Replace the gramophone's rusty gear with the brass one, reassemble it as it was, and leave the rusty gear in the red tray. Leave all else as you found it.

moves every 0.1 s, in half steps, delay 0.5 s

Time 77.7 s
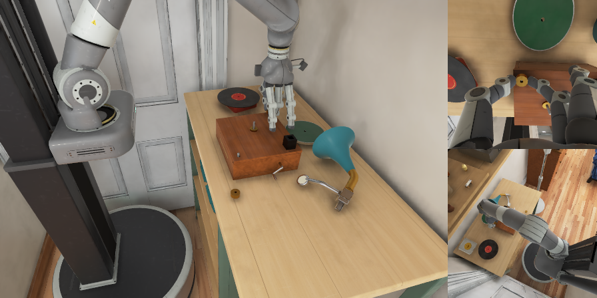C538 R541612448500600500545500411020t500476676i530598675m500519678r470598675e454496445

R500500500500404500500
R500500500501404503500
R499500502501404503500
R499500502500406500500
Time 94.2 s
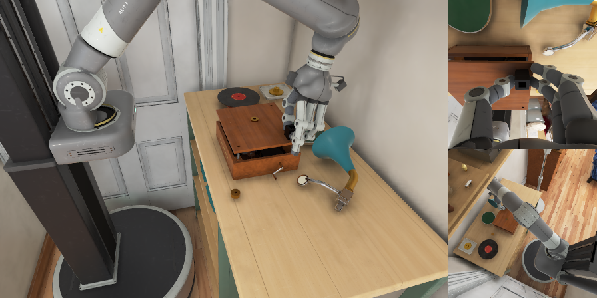C538 R548599405478597492521496402021t500476675i530525678m500521677r470595676e471505434

R509512416
R509512416
R510510415
R510510415
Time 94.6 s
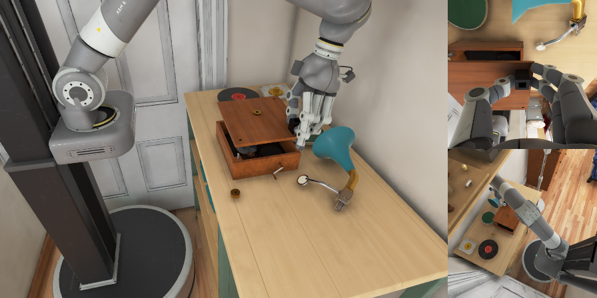C538 R549594396477597492520497402021t500476675i530525678m500521677r470595676e473507429

R509510416
R511512417
R510516419
R509524421
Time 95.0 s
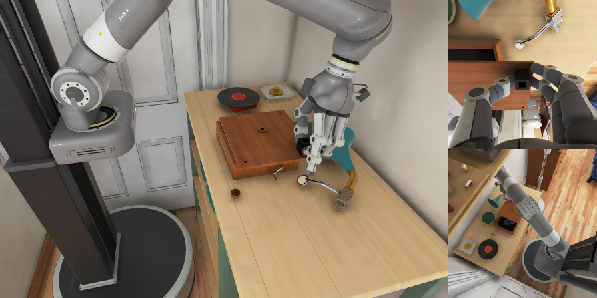C538 R551598375477597493520497402021t500476675i530525678m500521677r470595676e479512420

R508530423
R507540424
R508546429
R508550433
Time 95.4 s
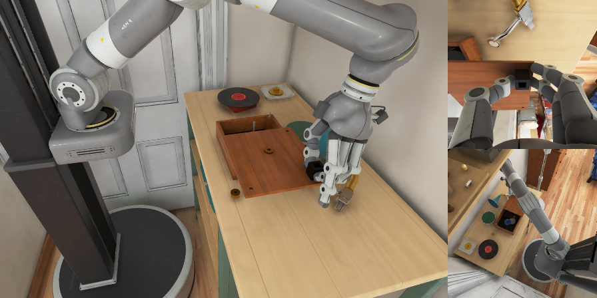C538 R553601358477597493520498402021t500476675i530525678m500521677r470595676e485520409

R507550435
R505546439
R505542450
R502540470
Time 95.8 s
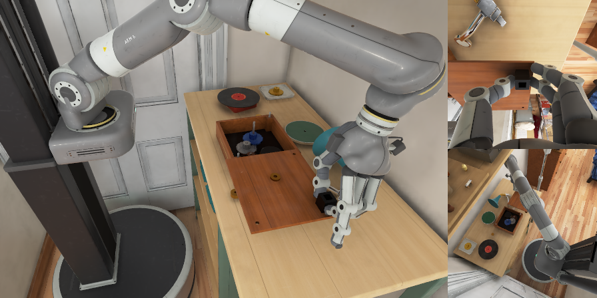C538 R555609341477597493520498402021t500476675i530525678m500521677r470595676e489531398

R500536489
R500526500
R499520502
R499510502
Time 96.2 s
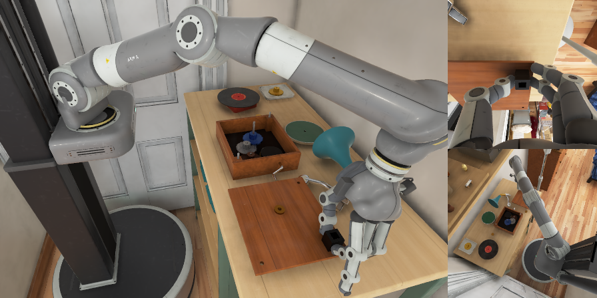C538 R557619327477597493520498402021t500476675i530525678m500521677r470595676e492544387

hold
hold
R497506501502500501500t500514495i500486495m500488496
Rt500501500i500499500m500499500
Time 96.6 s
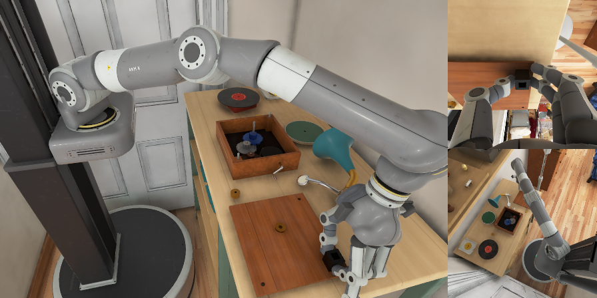C538 R557627324477597493520497402021t500476675i530525678m500521677r470595676e493547386

Rt500498500i500502500m500501500
Rt500497500i500503500m500502500
Rt500496500i500504500m500503500
Rt500493500i500508500m500509500r500509496
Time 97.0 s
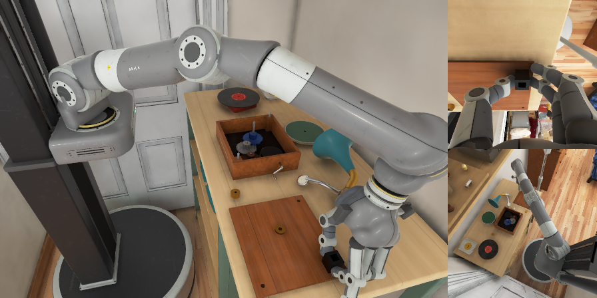C538 R557627324478597492520497402021t500476675i530525678m500521677r470595676e493546386

R499504502t500493501i500510501m500509500r500519490
Ri500510501m500507500r500523486
Rt500496501i500505501r500519487
Rt500496501i500499500r500510492
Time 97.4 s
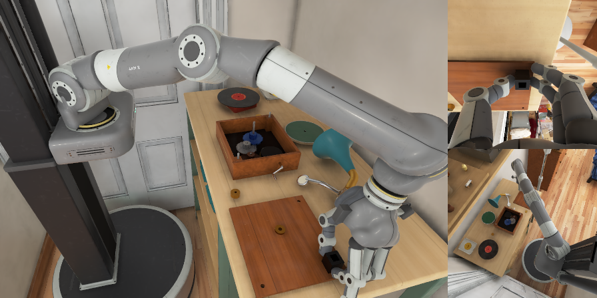C538 R557628324478597492520497402027t500473675i530526677m500524678r470595676e493546386

R499488502t500495501i500497500r500508493
R500466500
R500450500t500498500
R500450500t500501500
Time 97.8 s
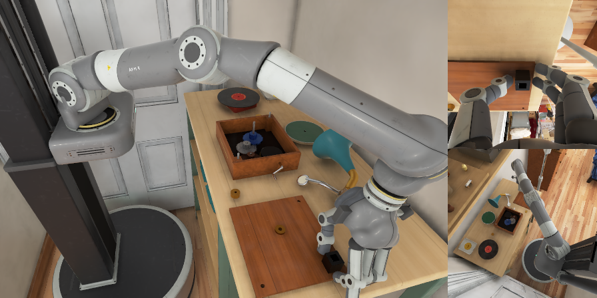C538 R557628324477597493520498402040t500468675i530535678m500532678r470614666e493547386

R500464500t500501500r500501499
hold
R498496499
hold
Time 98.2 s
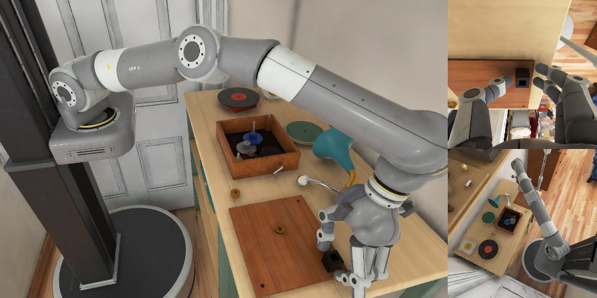C538 R557622324477597493520497402045t500464676i530533678m500533678r470624658e492545386

hold
Rt500497501i500504501m500503501
Rt500483505i500521503m500517505
Rt500462505i500552501m500537505
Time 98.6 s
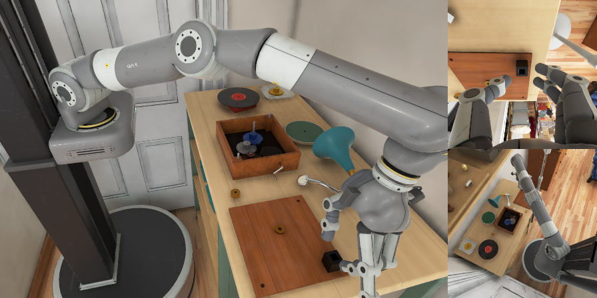C538 R557617324477597493520498402044t500465676i530533678m500533678r470624657e492544385

Rt500450500i500581482m500550500
Rt500459497i500569477m500542496
hold
Rt500485496i500517488
Rt500491497i500507495
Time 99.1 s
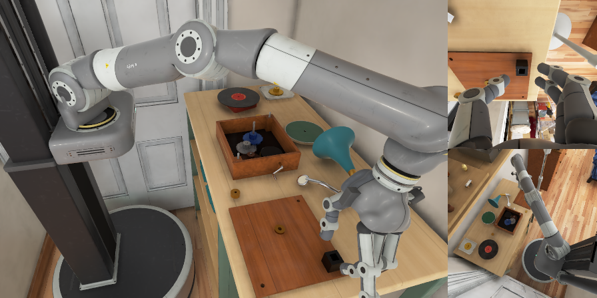C538 R557617324477597493520498402073t500452680i530553682m500548683r470625657e492544385

Rt500495498i500504497
R499498506t500507499m500493499
R495496515t500511499m500489499
R490494526499498497500t500510499m500490499
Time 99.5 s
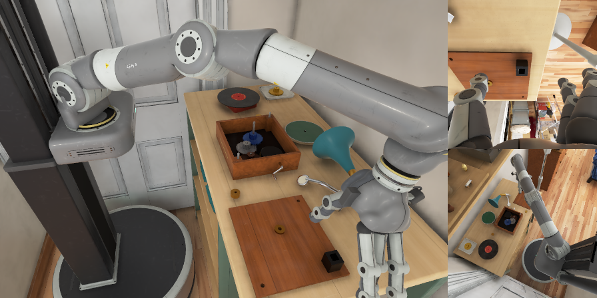C538 R557617324477597493520498402152t500412678i530621660m500589679r470625657e492544385

R488492536t500509499m500490499
R485488544501500498500t500508500m500488500
R485488548502500496500t500508500m500488500
R483488552t500507500m500488500
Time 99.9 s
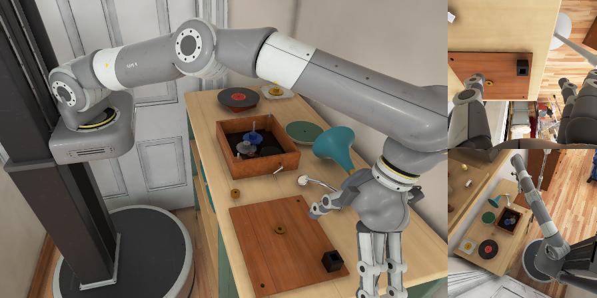C538 R557617326477597493520498402145t500415677i530623658m500583679r470625657e491542387

R483486554502500496500t500507500m500488500
R483488552t500507499m500488500
R482488551503500499500t500507499m500488500
R482488551503500497500t500508499m500488500
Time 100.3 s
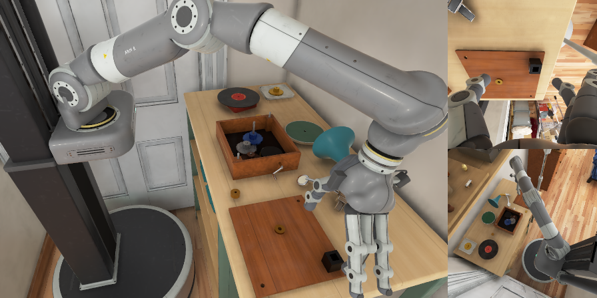C538 R553614336480598493521497402119t500425676i530623659m500568678r470625657e488530396

R482486551502498496500t500509500m500488500
R483486552t500510500m500488500
R485488553501500498500t500510500m500488500
R484490550503500497500t500510500m500488500
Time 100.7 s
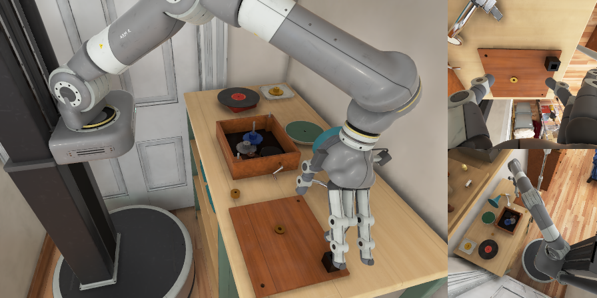C538 R550612348482598494521498402097t500433676i530623659m500554678r470625657e483519405

R482488551503500497500t500510500m500488500
R482486551t500512500m500488500
R483488552501500498500t500512500m500495500
R484488550502498496500t500512500m500495500
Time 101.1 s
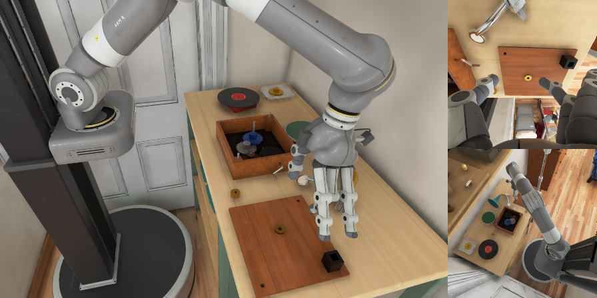C538 R547609358485599494522498402076t500442676i530623659m500542678r470625657e477511412

R483488552t500512500m500497500
R483488552502500496500t500512500
R483488552t500512500
R482486551503500497500t500503499m500493498r500499501
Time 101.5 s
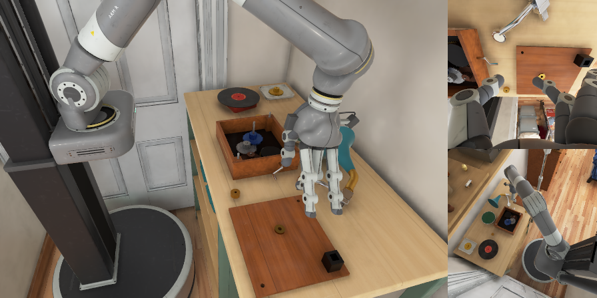C538 R543607369487599496522499402052t500454676i530623659m500529678r470625657e471504418

R483488552t500511497i500499501m500479493r500495505
R483490552502500496500t500502500i500502498m500497500r500500501
R483492552t500512497i500499500m500488496r500496503
R482492551503498499500t500500502i500503497m500512504r500502498
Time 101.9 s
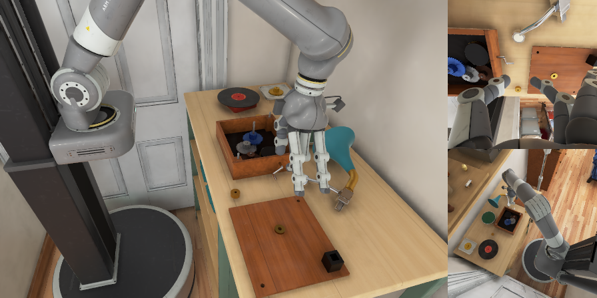C538 R539604381490599496522499402036t500467676i530623659m500526678r470625657e463498422

R483494552503498497500t500499501i500504496r500503497
R483496552502500496500i500503497r500503497
R481496553502500496500i500503497r500505496
R483498552i500503497m500502500r500505496
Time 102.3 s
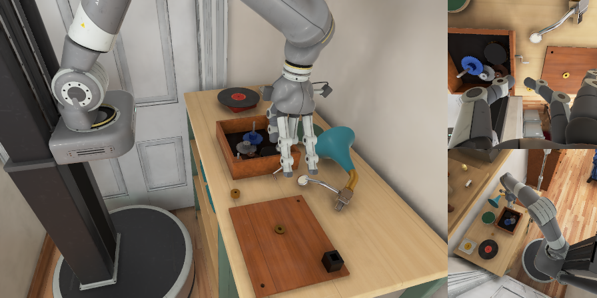C538 R535602394492600498522499403016t500475674i530620661m500514675r470620661e456494426

R483500552501500498500i500503497r500503497
R483500552502500496500r500503497
R481500553503500497500i500503497
R482500549503498497500i500503497r500502498
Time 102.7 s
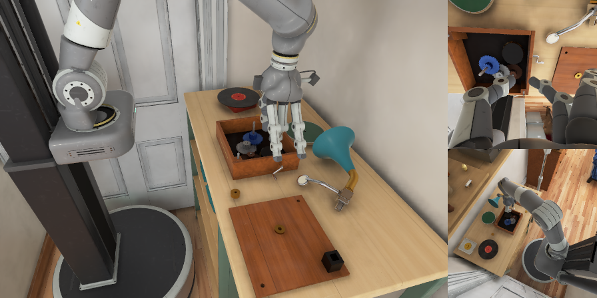C538 R531601406495600499523500403028t500473675i530619662m500525678r470620661e449490428

R487504544
R488510536501500498500
R490516526
R494524519501500498500i500506495
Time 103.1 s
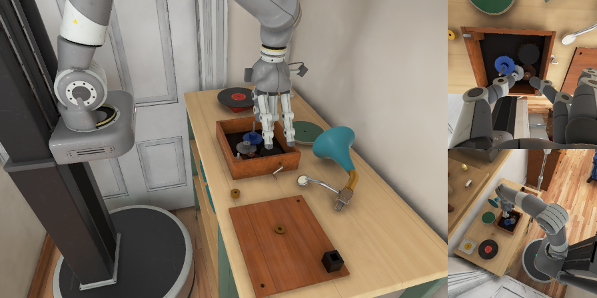C538 R528601416497600500523501403029t500473675i530617663m500525678r470624658e443487429

R497530512
R497532507
R499528502i500505496
R500516500i500505496
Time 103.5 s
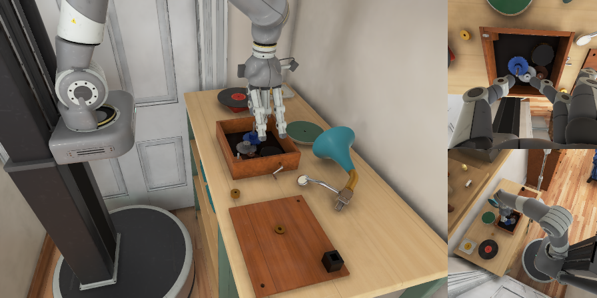C538 R525603424499600501523501403029t500473675i530616665m500525678r470625657e440487430

R500506500i500505496
Ri500504496
hold
hold
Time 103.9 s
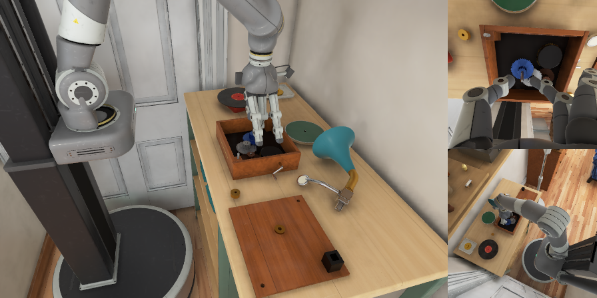C538 R525609426499600501524501403029t500473675i530619662m500525678r470625657e442488432

hold
hold
hold
R501524498
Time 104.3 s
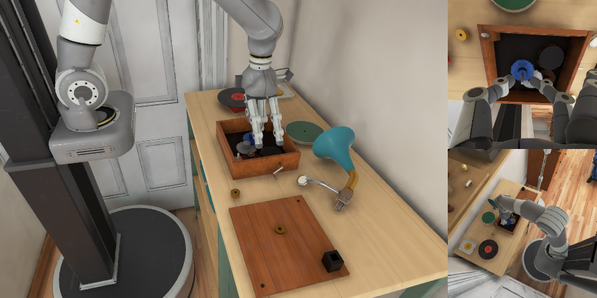C538 R525610426499600501524501403029t500473675i530623658m500525678r470625657e442488432

R501546498498498499500e523512517
R501548498
R500532500
R500514500
R500504500
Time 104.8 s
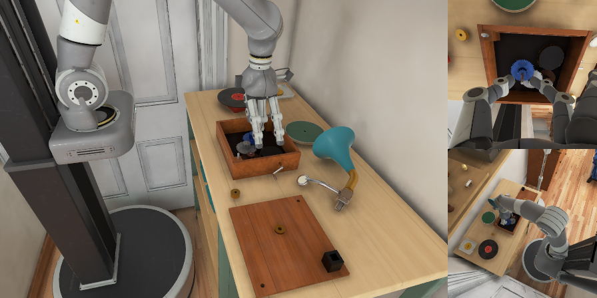C538 R525612426499600501524501403029t500473675i530624657m500525678r470625657e443488432

hold
hold
Rt500503500m500496500
Rt500504500m500495500
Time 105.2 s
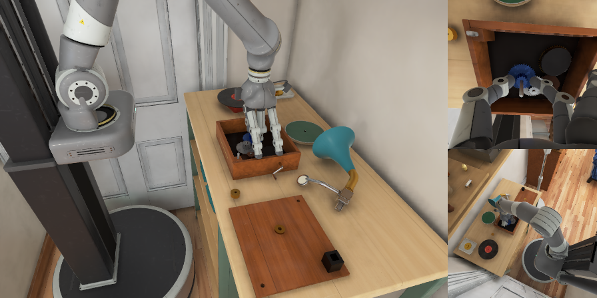C538 R525620426500600500525500403029t500473675i530624657m500525678r470625657e447490435

hold
Rt500504500m500495500
Rt500504500m500495500
Rt500499500m500495500
Rt500501500m500498499
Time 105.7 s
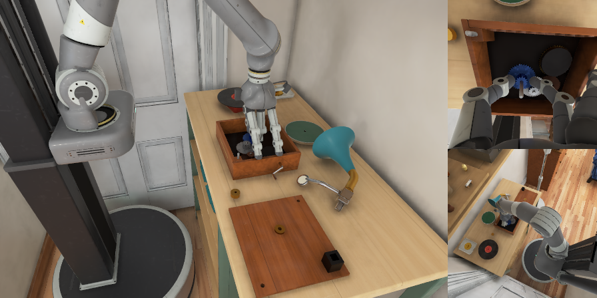C538 R525620426500600500525500403025t500474675i530624657m500523678r470625657e447490435

Rt500504499i500496503m500493497r500496504
Rt500509497i500493506m500488495r500493506
Rt500510497i500492506m500487495r500493506
R500496500t500510497i500492506m500486495r500492506
R499480502i500492506r500492506
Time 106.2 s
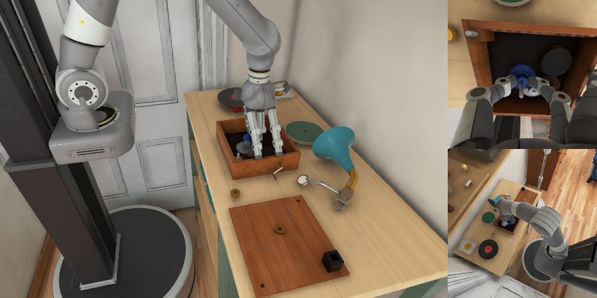C538 R525620425500600500524500403019t500476676i530624657m500518678r470625657e447490435

R500458500i500492506r500492506
R498428499i500492505r500492505
R500408500i500492505r500492505
R497414503500502500500i500492505r500492505
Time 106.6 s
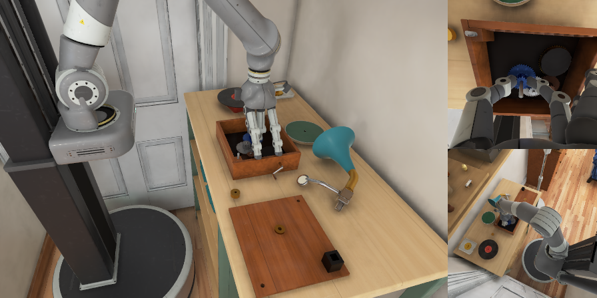C538 R525619425500600499524500403016t500478676i530619661m500517678r470620661e447490435

R494436508i500492504r500492505
R480470524499506502500i500492504r500492505
R466498542499514502500i500493504r500491504
R451516561500520500500
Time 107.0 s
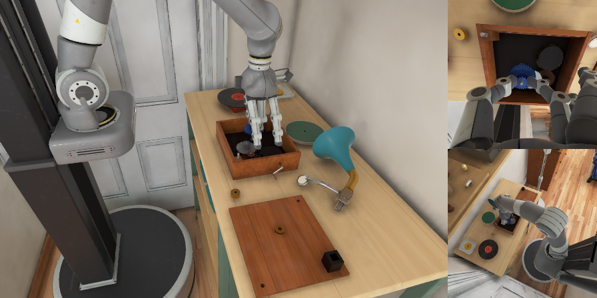C538 R525603426500600500524500403016t500478676i530608669m500518678r470608669e439487432

R438526575500522500500i500496503r500495502
R431530581502524501500i500496502r500497501
R434528580502524501500
R434528580500524500500
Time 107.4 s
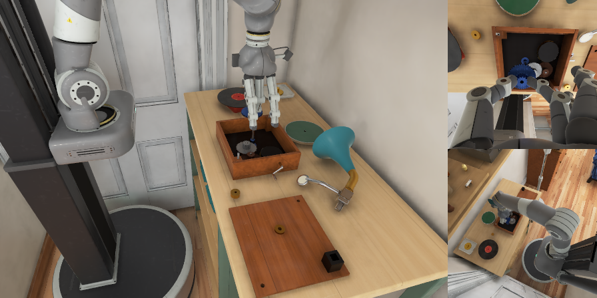C538 R519598432500600500516500401016t500478676i530599674m500518678r470598674e432484430

R433528582500526500500
R433530582502526501500
R435534576502524501500
R444548567502520501500
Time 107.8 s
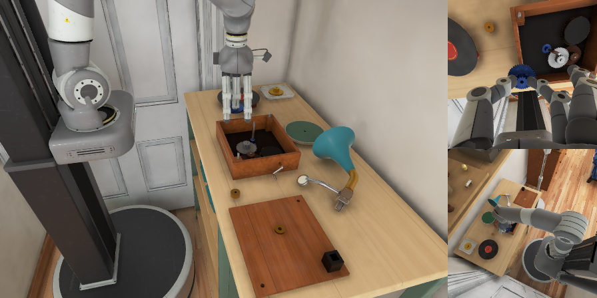C538 R505604450500600500498500400016t500478676i530595676m500518678r470594676e425482429

R454562554502516501500
R471568535500512500500
R484562517
R495546506502502501500
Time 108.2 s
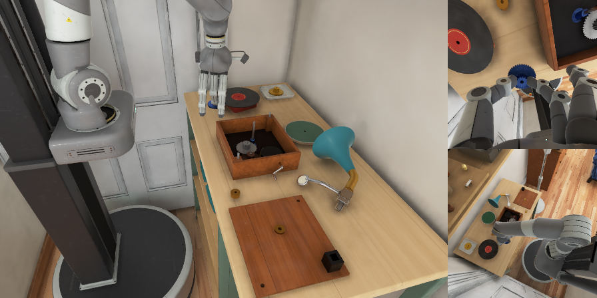C538 R492611466500600500481500402016t500478676i530595676m500518678r470594676e421482431

R499528502
R501512498
hold
hold
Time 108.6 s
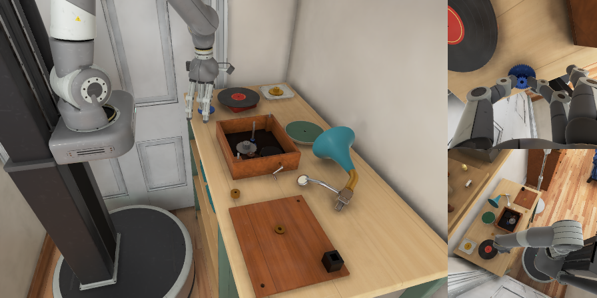C538 R485625475500600499473499404016t500478676i530595676m500518678r470594676e426484440

hold
Rt500505499m500493498
Rt500499500m500499500
Rt500498500m500501500
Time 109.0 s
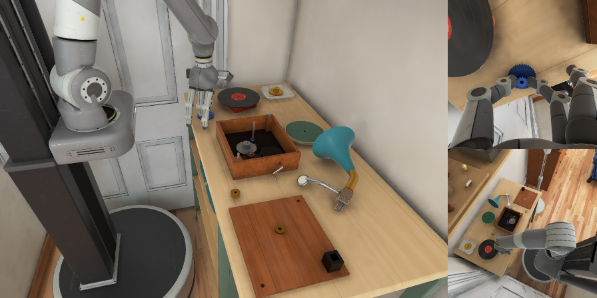C538 R485629475500600500472500404016t500478676i530595676m500518678r470594676e429485442

Rt500497500m500503500
Rt500496500m500504500
Rt500495500i500509496m500506500r500509496
Rt500495500i500517491r500519490
Rt500495500i500517491r500518490
Rt500496500i500516489r500516490
Ri500514489r500513491
R500486500t500499500i500512491r500511492
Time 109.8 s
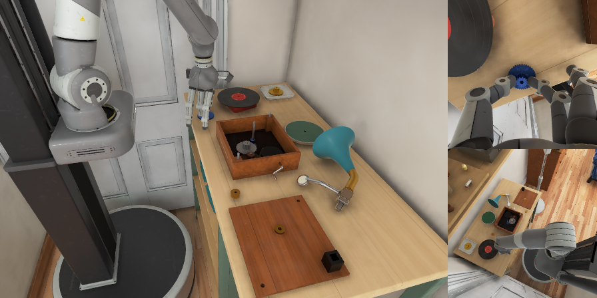C538 R485629475500600500472500404025t500474676i530596676m500522678r470595675e429485442

R500460500t500502500r500507494
R506446492500504500500t500503500i500504497r500503497
R512450477500512500500i500501499r500502498
R526460457500522500500r500503497
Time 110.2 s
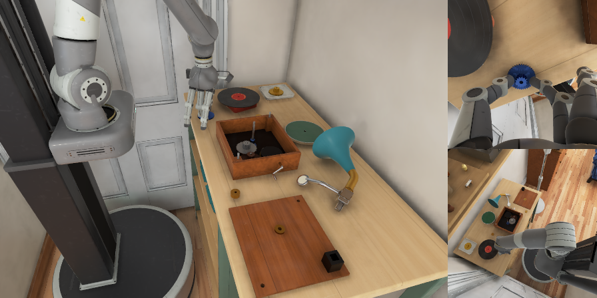C538 R485629475500600500472500404032t500470676i530614665m500525678r470614665e429485442

R540466435500534500500r500505496
R549466419500542500500
R553466412499546502500
R553466412499546502500r500501499
